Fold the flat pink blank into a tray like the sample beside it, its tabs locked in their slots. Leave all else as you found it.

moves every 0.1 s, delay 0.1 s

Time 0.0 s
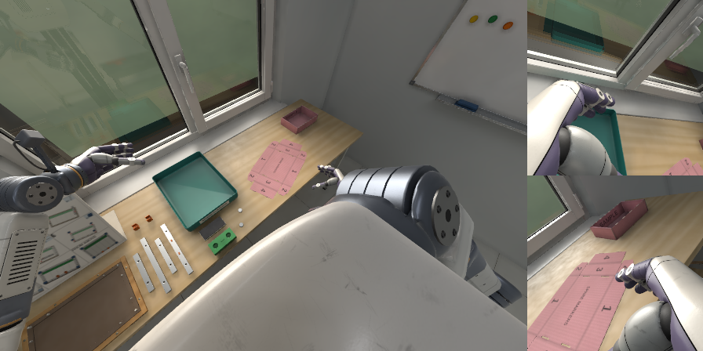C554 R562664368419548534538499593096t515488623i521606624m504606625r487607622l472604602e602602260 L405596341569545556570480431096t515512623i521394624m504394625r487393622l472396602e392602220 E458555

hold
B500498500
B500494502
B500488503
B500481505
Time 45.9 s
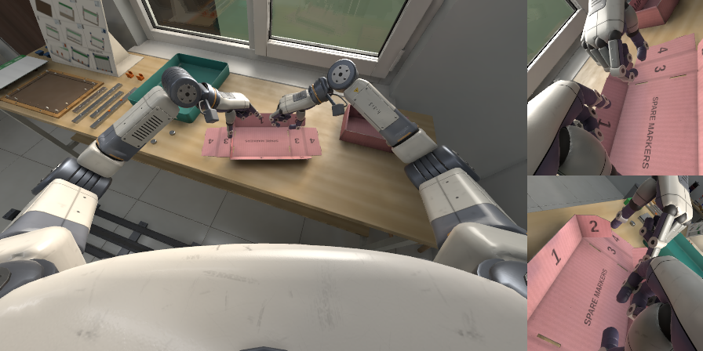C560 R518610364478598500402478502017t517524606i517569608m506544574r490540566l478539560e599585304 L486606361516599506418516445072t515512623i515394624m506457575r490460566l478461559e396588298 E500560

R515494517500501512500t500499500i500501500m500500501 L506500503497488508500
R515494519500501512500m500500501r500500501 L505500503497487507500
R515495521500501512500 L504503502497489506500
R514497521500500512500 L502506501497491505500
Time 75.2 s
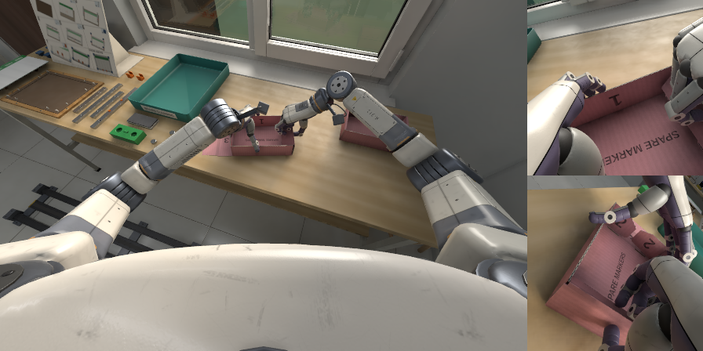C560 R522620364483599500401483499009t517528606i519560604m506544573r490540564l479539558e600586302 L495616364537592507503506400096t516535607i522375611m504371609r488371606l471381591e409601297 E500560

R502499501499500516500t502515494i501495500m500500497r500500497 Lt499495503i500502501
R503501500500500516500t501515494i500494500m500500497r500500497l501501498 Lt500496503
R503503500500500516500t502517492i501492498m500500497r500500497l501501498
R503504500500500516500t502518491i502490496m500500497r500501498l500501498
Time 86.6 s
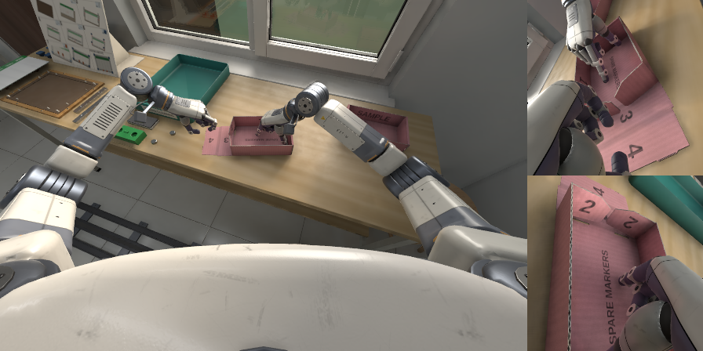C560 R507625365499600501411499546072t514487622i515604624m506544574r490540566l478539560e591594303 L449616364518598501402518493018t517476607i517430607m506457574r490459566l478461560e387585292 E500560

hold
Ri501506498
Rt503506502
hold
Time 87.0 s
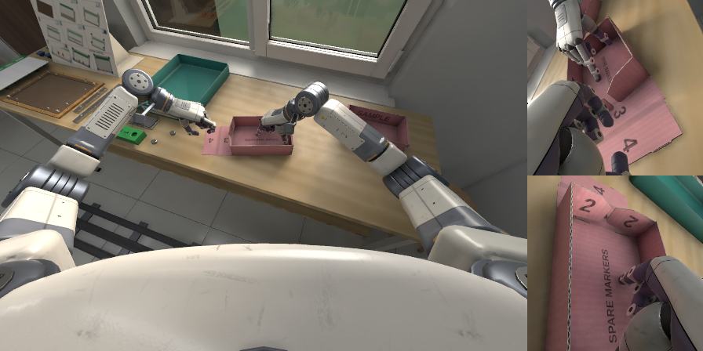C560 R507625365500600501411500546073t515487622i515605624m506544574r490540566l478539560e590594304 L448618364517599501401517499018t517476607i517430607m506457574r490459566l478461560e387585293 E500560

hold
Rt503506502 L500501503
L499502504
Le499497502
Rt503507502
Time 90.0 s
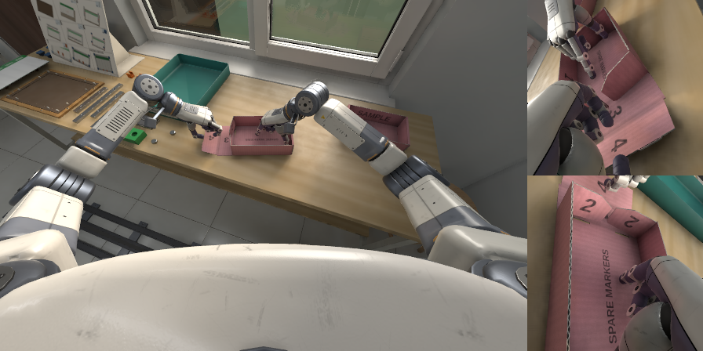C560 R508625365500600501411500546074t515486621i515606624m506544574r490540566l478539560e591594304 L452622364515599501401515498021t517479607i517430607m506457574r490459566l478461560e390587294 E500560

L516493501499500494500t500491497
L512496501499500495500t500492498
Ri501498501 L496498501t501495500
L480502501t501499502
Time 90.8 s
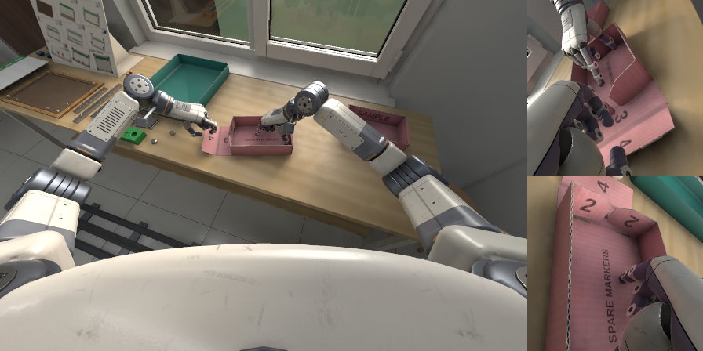C560 R507625365500600501411500546074t515486621i516606623m506544574r490540566l478539560e590594304 L449620364524597501403524498014t517472605i517430607m506457574r490459566l478461560e388587291 E500560

L512516502
Ri500496501 L518506502
L519490502500501499500
Rt502506501 L516477503500500498500
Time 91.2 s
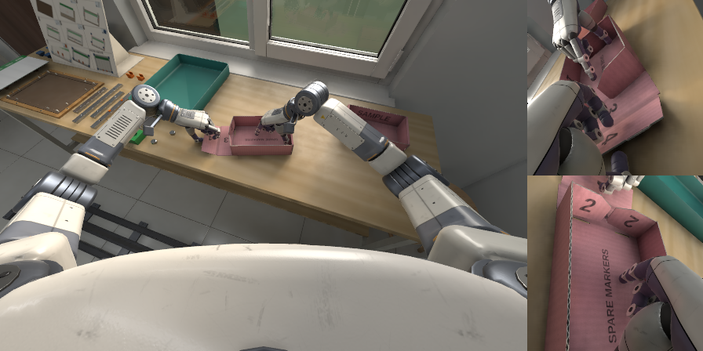C560 R507625365500600501411500546074t515486621i516607623m506544574r490540566l478539560e590594304 L452626364526597501403526498018t517476606i517430607m506457574r490459566l478461560e389590291 E500560

L515469502500500496500
Ri500495501 L517469502500500496500
Ri500493502 L520472502500500495500
Ri501491503 L524474502500500495500t501499500
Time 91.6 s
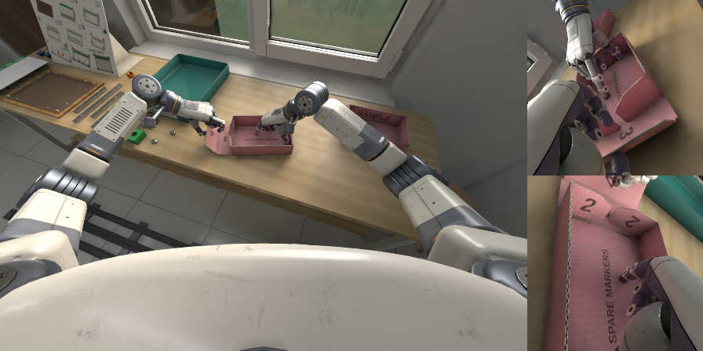C560 R507625365500600501411500546074t515486621i515607623m506544574r490540566l478539560e590594304 L458616364529596501404529498018t517476607i517430607m506457574r490459566l478461560e390588293 E500560

Ri501489503 L528478502499500495500
Ri501488504 L531483502499500495500
Ri501486504 L533489503500500495500e512501510
Ri501485504 L535494503500500495500t500499499
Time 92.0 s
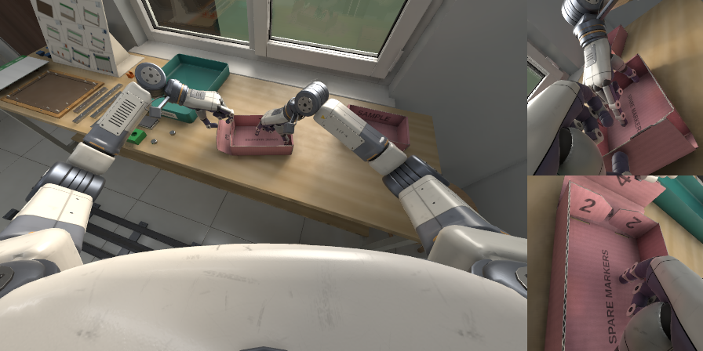C560 R507625365500600501411499546074t515485621i515606623m506544574r490540566l478539560e590594304 L468607364535594501406535498018t517476607i517430607m506457574r490459566l478461560e394588297 E500560

Rt502507502 L537500503500500495500
L533504502500500495500
L514503501500500496500
L490498501500500497500t500499500
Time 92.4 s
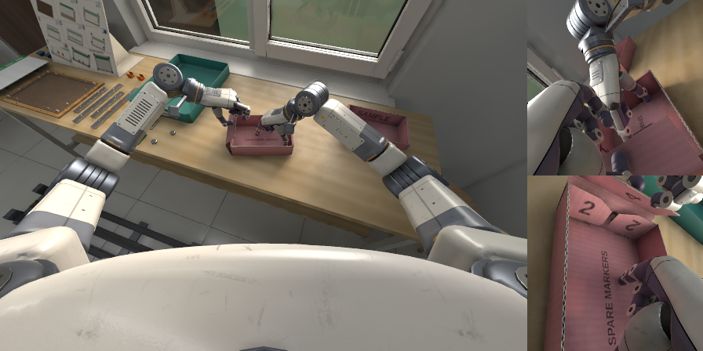C560 R507625365499600501411499546073t515485621i515604624m506544574r490540566l478539560e590594304 L482605365541591501409541499017t517476606i517430607m506457574r490459566l478461560e400590300 E500560

L465492501500500497500
L450490501500500496500t500500501
Rt501507501 L442491501500500496500
L440497501499500494500e476494481
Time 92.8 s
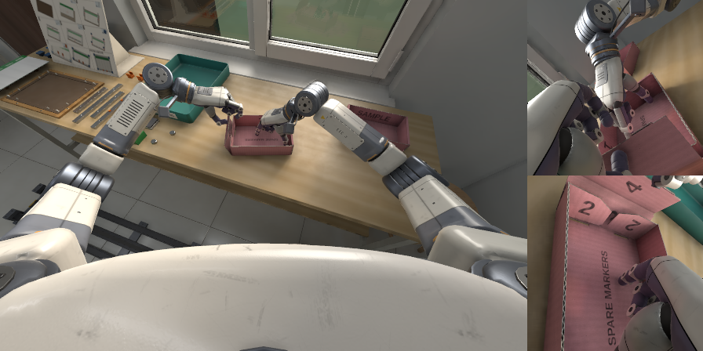C560 R507625365499600501411499546073t515486621i515604624m506544574r490540566l478539560e590594304 L473602364545589502411545499017t517475606i517430607m506457574r490459566l478461560e395590297 E500560

Rt501506501 L442509501499500490500
L449520501499500487500
L468518501500500490500
L487509501
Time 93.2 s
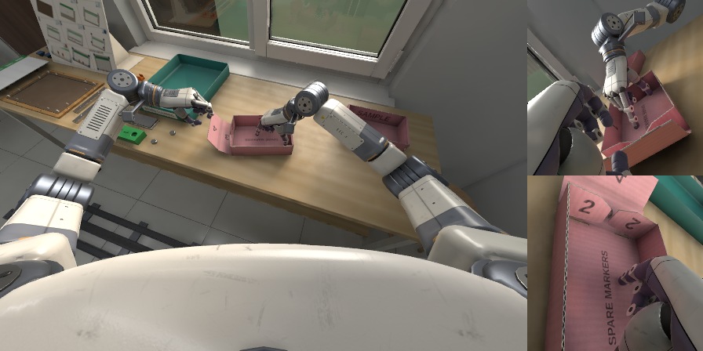C560 R507625365499600501411499546073t515486621i515604624m506544574r490540566l478539560e590594304 L452604364555583502417555498017t517475607i517430607m506457574r490459566l478461560e388590289 E500560

hold
hold
hold
hold
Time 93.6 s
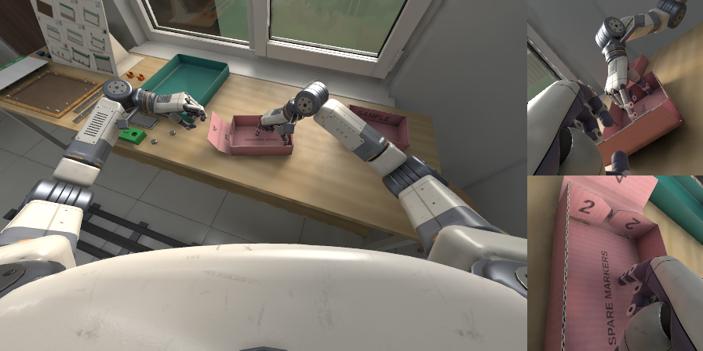C560 R507625365499600501411499546073t515486621i515604624m506544574r490540566l478539560e590594304 L449606364558581502419558499017t517475607i517430607m506457574r490459566l478461560e388591288 E500560

Rt502506502
L501502502
hold
L501501502
Rt502507501
hold
Rt502506501
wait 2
L495521503500500498500
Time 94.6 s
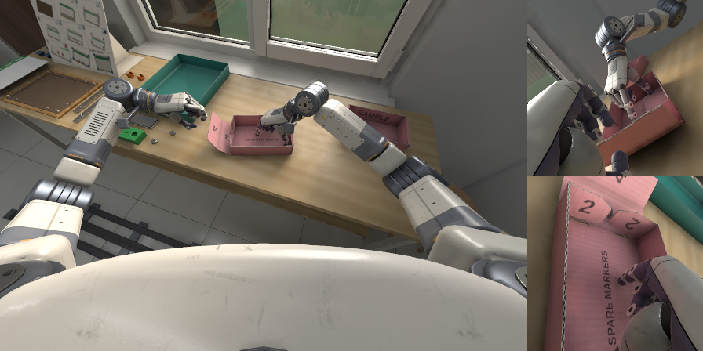C560 R507625365499600501411499546073t515486621i515603624m506544574r490540566l478539560e590594304 L449606364558581502419558499017t517475607i517430607m506457574r490459566l478461560e388591288 E500560

L491539503500500496500
L491544503499501494500
L496531502500501494500
L505512502500500496500
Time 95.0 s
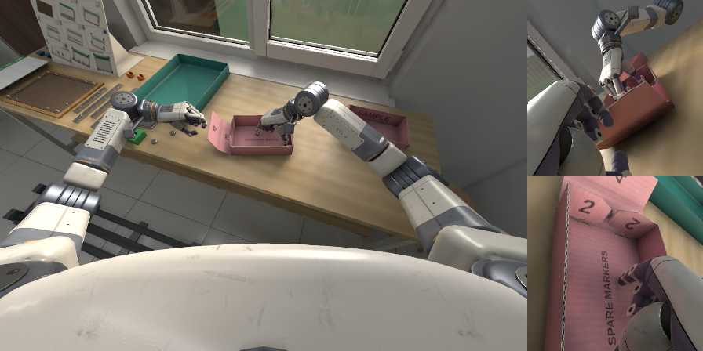C560 R507625365499600501411499546073t515486621i515603624m506544574r490540566l478539560e590594304 L447614364561579502421561499017t517475607i517430607m506457574r490459566l478461560e391595288 E500560

L515498502500500498500
L526486503500500498500e502500502
L534483502500500498500
L537486502
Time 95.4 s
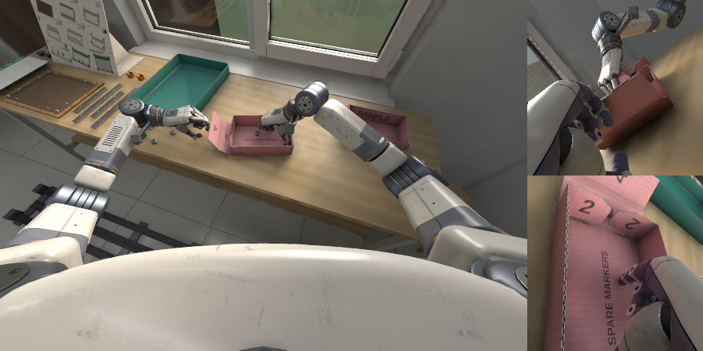C560 R507625365499600501411499546073t515486621i515603624m506544574r490540566l478539560e590594304 L450618365565576502424565499017t517475607i517430607m506457574r490459566l478461560e393597288 E500560

L537492502
Rt503506502 L537497503499500499500
L536501503
L533505502500500502500
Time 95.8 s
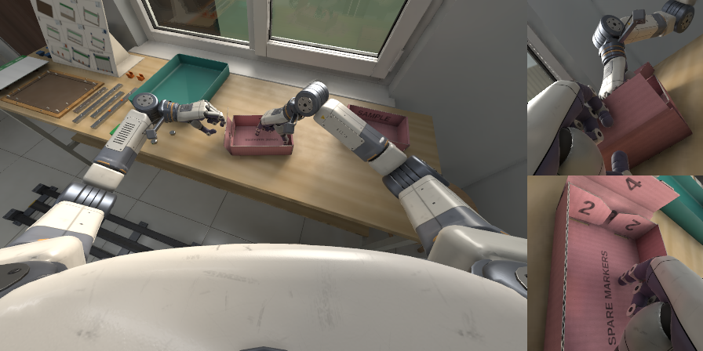C560 R507624365499600501411499546073t515486621i515603624m506544574r490540566l478539560e590594304 L463612365566575502425566499017t517475607i517430607m506457574r490459566l478461560e397599290 E500560

L527509500500500505500i500500501
Rt503506501 L518511500500500511500
L511512500499500516500i500500501e495488508
L506510501500500520500
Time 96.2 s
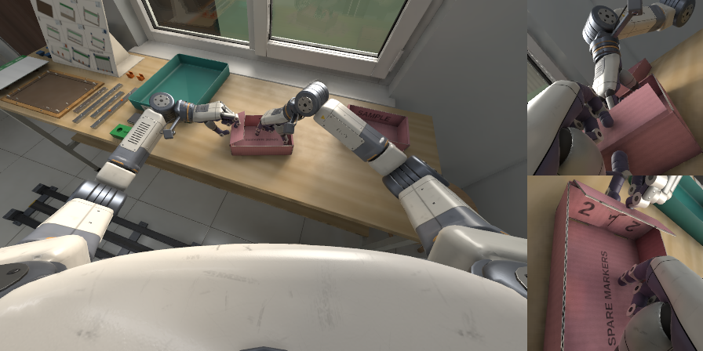C560 R507624365499600501411499546073t515486622i515603624m506544574r490540566l478539560e590594304 L475615365562578501422562499017t517475607i517431607m506457574r490459566l478461560e400600292 E500560

L503508501500500521500
L503507502500500521500
L503507502499499521500i500499501
L502508502499499521500
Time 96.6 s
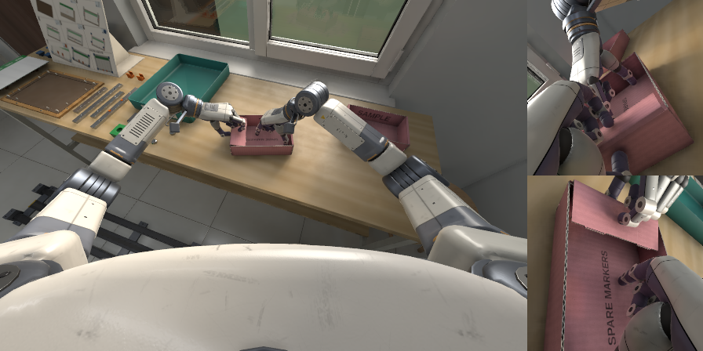C560 R507624365499600501411499546073t516486621i515603624m506544574r490540566l478539560e590594304 L476618364540592501408540499017t517475607i517431608m506457574r490459566l478461560e398593296 E500560

L501508502499500521500
L501508502499500521500
L501508502499500520500
L501506502500500513500
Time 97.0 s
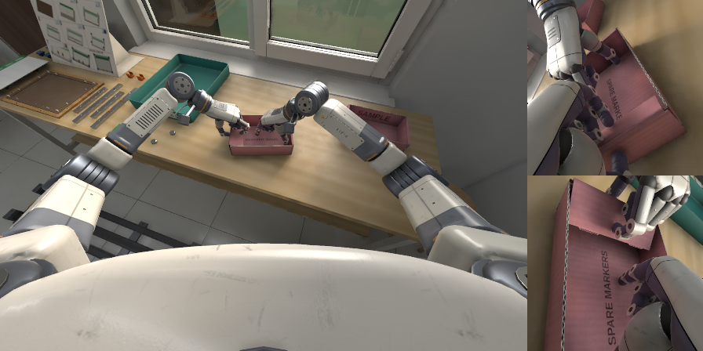C560 R507624365499600501411499546073t516486621i515603624m506544574r490540566l478539560e590594304 L476620365517599501401517499017t517475607i517430608m506456574r490459566l478461560e399587302 E500560

L500504502500500506500
Lt500500499i500501499
hold
hold
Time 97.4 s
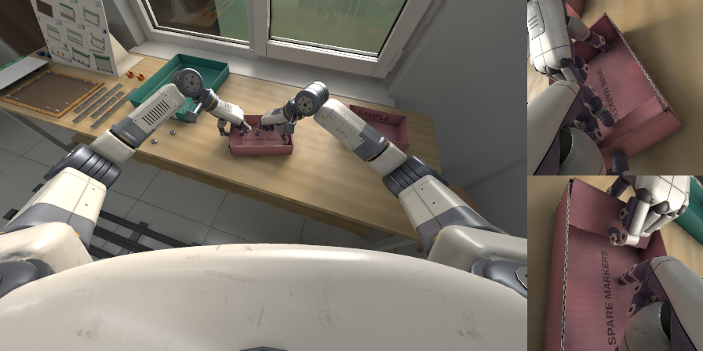C560 R507624365499600501411499546073t516486621i515603624m506544574r490540566l478539560e590594304 L475621365501600501400501498018t517476606i517430608m506456574r490459566l478461560e401585305 E500560

hold
Li499500500m500500501
Lt500498500i500502499
L499501501500500496500t500491498i501509497m500500498r500500498l501500498
L498499500500500492500t501484495i503515494m500500497r500500497
L498498500500500489500t502482493i503515493r500500497l501500497
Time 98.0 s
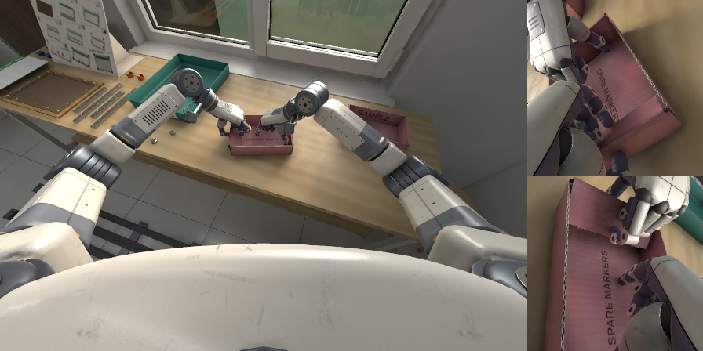C560 R507624365499600501411499546073t516486621i515603624m506544574r490540566l478539560e590594304 L475621364503600501400503498015t517475606i517433607m506456574r490459566l479461559e401585304 E500560

L499497501500500487500t502482493i502511496m500500497r500500497
L499497501500500486500t503481491i501507499m500500497r500500497l501500497
L499498502500500484500t502481490i500505501r500500497
L498501502500500484500t502480489i501507499m500500497r500500497l500500498e496511488
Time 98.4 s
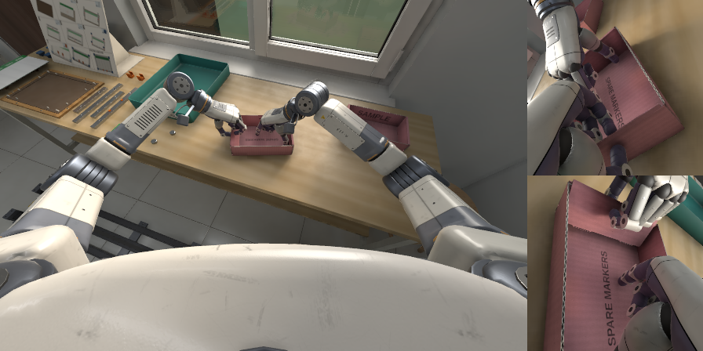C560 R507624365499600501411499546072t517486621i515602625m506544574r490540566l478539560e591594304 L475619364518598501402518499004t518468606i520445603m506454571r490460562l479461556e398588301 E500560

Rt501505501i501490502 L498503502499500483500t501482490i502511495m500500497r500500497l500500498
L498503502500500484500i503514492m500500497l500499498
L498504502500500484500t501485492i503516490m500500497r500499498l500499498
Rt500505501i502491502 L499504502500500487500m500500497
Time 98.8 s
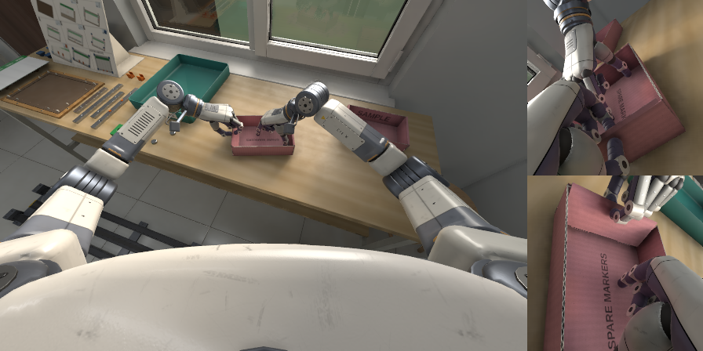C560 R507624365499600501411498546070t517487622i514601625m506544574r490540566l478539560e591594304 L474619364538593501407538499000t518462604i518442608m506455567r490460559l479461553e397593296 E500560

L499505502499500491500
Lt502486493i504517489m500500498r499499499l500499499
L499504502500501498500
hold
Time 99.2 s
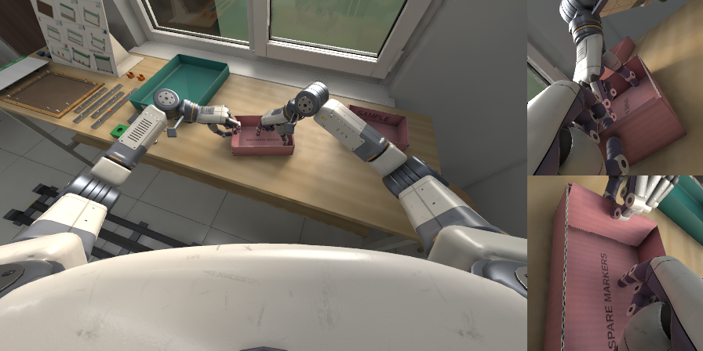C560 R507624365499600501411498546070t517487622i514601625m506544574r490540566l478539560e590594304 L474619364549587501413549499000t518461603i518441608m506455564r490459557l479460552e398596293 E500560

Ri503490503 Li504518488r500499499l500499499
Rt499505501
L500505502t502487494i504517488r500499499
Ri503491502 L501508502
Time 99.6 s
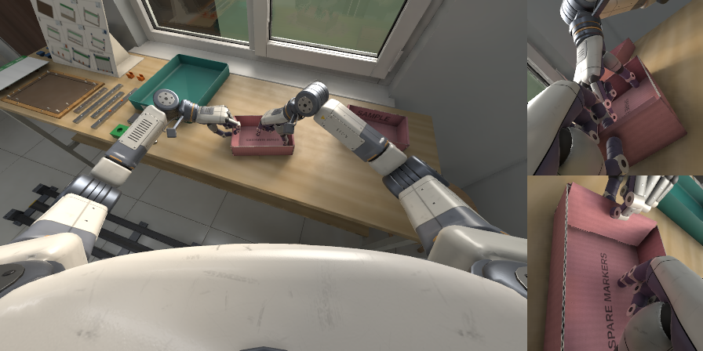C560 R507624365499600501412499547070t518487622i515601625m506544574r490540566l478539560e590594304 L474619364550587501413550499000t518461603i518441609m506455563r490458556l478458551e398597293 E500560

L503512502499500501500t502488495i504516489
Rt498505501i503492502 L503516502499500505500
Ri503492502 L503518502499500510500t502489497
L504519502499500513500t501489496i503516491
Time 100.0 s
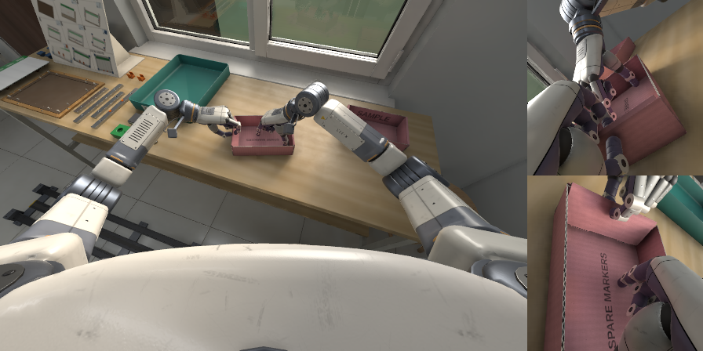C560 R507625365499600501412499547070t517487622i515601625m506544574r490540566l478539560e591594304 L474619365550587502413550499000t518461602i518441608m506455563r490457556l478458550e398597294 E500560

L504520502499500513500
L504520502499500511500t501490498i503515492
L504521502498501508500
L504521502498501506500
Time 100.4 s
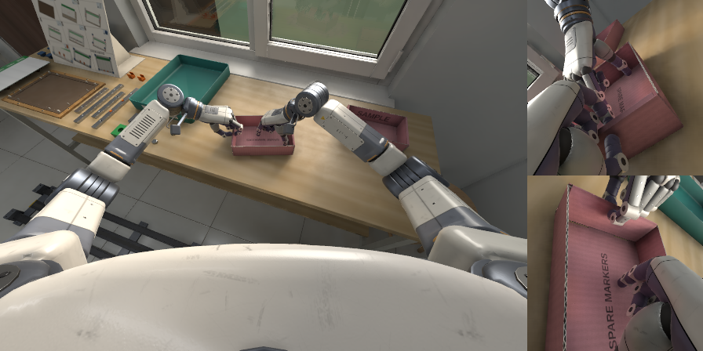C560 R507625365499600502412499547069t516488622i515601625m506544574r490540566l478539560e591594304 L474620365537593503407538499000t518459600i520442606m506454562r490457556l478458550e398594297 E500560

Ri504491502
hold
hold
L504521502497501501500
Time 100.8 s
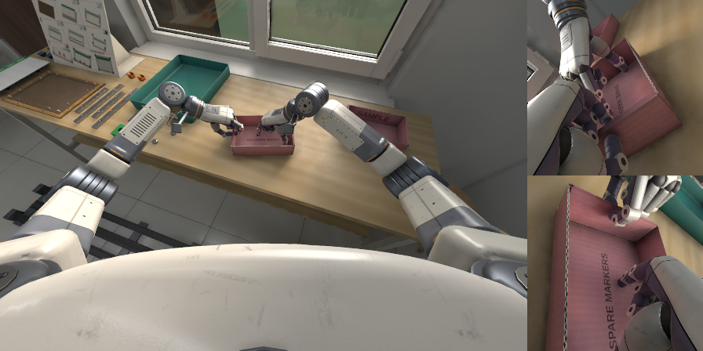C560 R507625365499600502412499547069t516488622i515601625m506544574r490540566l478539560e591594304 L474620365533594503406533499000t519459600i519442606m506454562r490457556l478458550e398593297 E500560

L505522502t501492500i503513494
hold
Li502512495
Lt500493501
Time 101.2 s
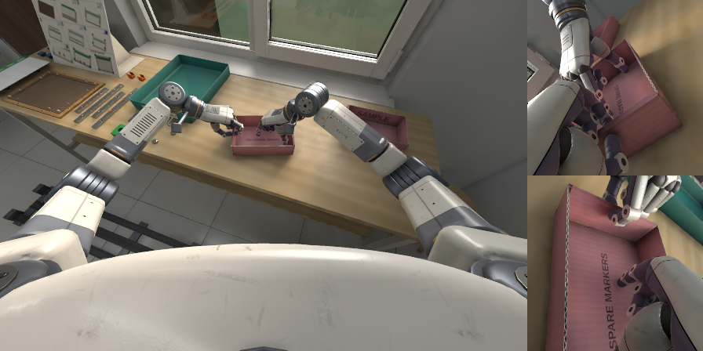C560 R507625366499600502412499547069t516488622i515601625m506544574r490540566l478539560e591594304 L474620365534594503406534499000t519460600i519442606m506454562r490457556l478458550e398593298 E500560

Li502511495
hold
Lt501490499i502512494
Lt502487496i503515492
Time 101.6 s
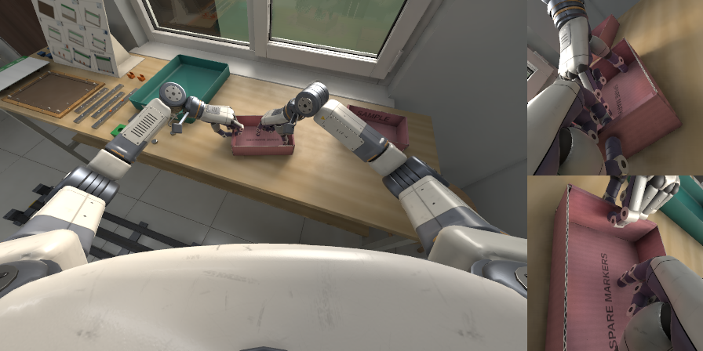C560 R507624365499600502412499547069t516488622i516601625m506544574r490540566l478539560e591594304 L474621365533594503406533499000t518462602i519443606m506454561r490457556l478458550e398593297 E500560

Lt502486495
Rt499504500 Lt502485493
hold
hold
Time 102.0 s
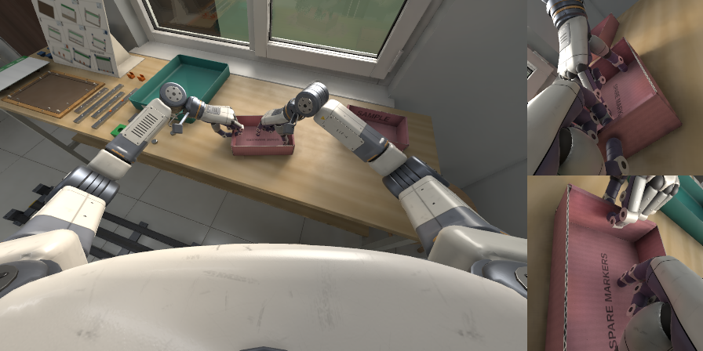C560 R507624365499600502412499547069t516488622i516601625m506544574r490540566l478539560e591594304 L475621365533594503406533499000t518462603i519443606m506454561r490457556l478458550e398593297 E500560

hold
hold
hold
hold
hold
hold
Rt498504501
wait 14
Ri502491503
hold
Lt502488495i502512494
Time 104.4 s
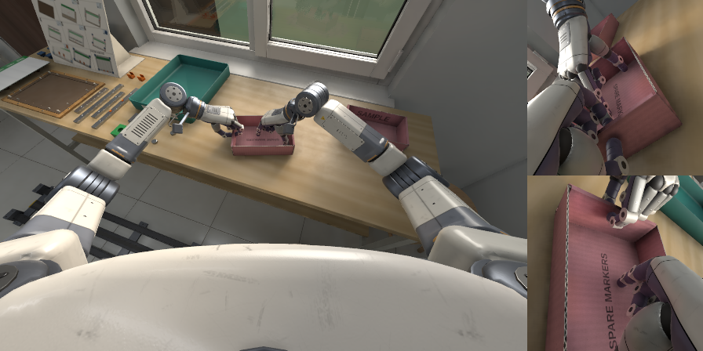C560 R507625365499600502412498547069t516488622i515600626m506544574r490540566l478539560e591594304 L475621365533594503406533499000t518462603i519443606m506454561r490457556l478458550e398593297 E500560

L502515501t501495498i501505498m500500501
Ri503494501 L502510501t500501500i499500500
Rt498505501i502495501 L502505501t500503501i499497500
Ri502497501 L502499501t500505501i499495500m500500501e498496502
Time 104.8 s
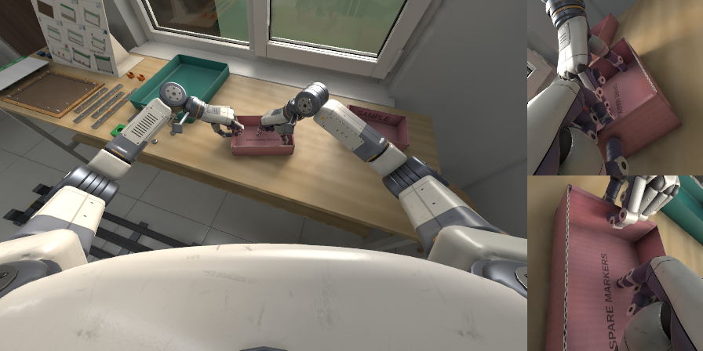C560 R507624365499600501412499547069t516487622i516599626m506544574r490540566l478539560e590594304 L475621365532595502405532499000t517463603i519442606m506454561r490457556l478458550e398593297 E500560

Ri502499500 L501490502t499516503i498483500m500503505r500501502l500501501e497493503
R502514499i502500500 L501479502t498518508i497475511m500502510r500502506l501502505e495489504
R501505500i502501500 L500473502t499520516i497469519m500500507r500501505l500502504
R499492500i501502499 L500474501500499500500t499528517i499472515m500500506r500501503l501501506
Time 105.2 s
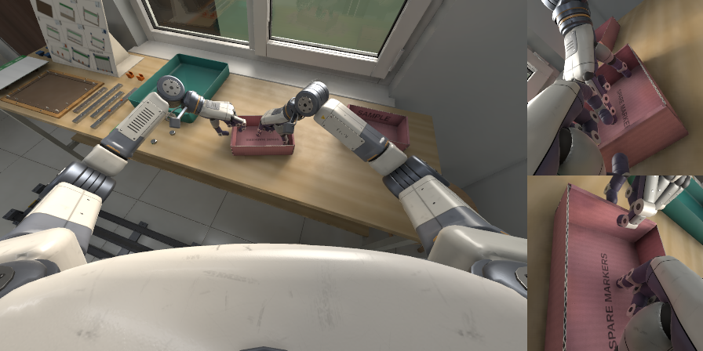C560 R507624365499600501412499547069t516488622i516599626m506544574r490540566l478539560e590594304 L475615364532595501405532499027t516480609i516420614m506456568r490459560l478460553e397590298 E500560

R497478500i501503499 L498475500500494498500t500528511i500480505m500501504r500502503
R496464499t500499500i501504498 L496475497501488497500t501520503m500501504r500502503l501500504
R497460499t501496501i499507498 L491476492501484496500t499508499r500501503l500500502
R499463499501499501500 L487477488502482495500t499503499
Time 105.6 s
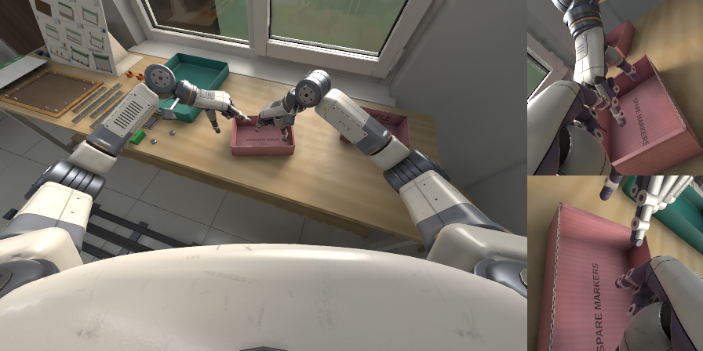C560 R506615364500600500411500546065t514491623i517599626m506544574r490540566l478539560e590591305 L474605363534594505407534490069t516510624i515396624m506457573r490461564l479461559e393587296 E500560

R503469500502499504500t501498500i498506498 L481479485502481495500r500499501
R507473498503498508500 L477479482502481495500r500499501
R513476497504498510500 L473480477502481495500r500499501
R519478494505497511500 L470480474501481495500
